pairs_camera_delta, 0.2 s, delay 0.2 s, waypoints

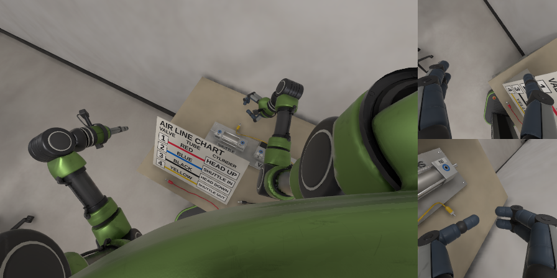R 175 -152 917, -62 -16 77, -24 -89 -39, 25, tips 0 -21 129, 12 20 131, -12 21 131. L -382 -14 712, -27 -2 96, 91 -34 25, 126, tips 0 75 145, 12 -74 147, -12 -74 147. Base. Head -19 67. Camera 1822, 0 -40 -92

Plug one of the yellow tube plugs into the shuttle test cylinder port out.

R: position x=+10 y=+11 z=+50 rotation rx=-8.7 ry=+10.5 rz=-16.1 grip=+1 thumb thumb_x=+0 thumb_y=+0 thumb_z=+0 index index_x=+0 index_y=+0 index_z=+0 middle middle_x=+0 middle_y=+0 middle_z=+0 | L: position x=+0 y=+1 z=+0 | base forward=+0 left=+0 turn_left=+0.1 | head pan=+0.1 tilt=-0.9
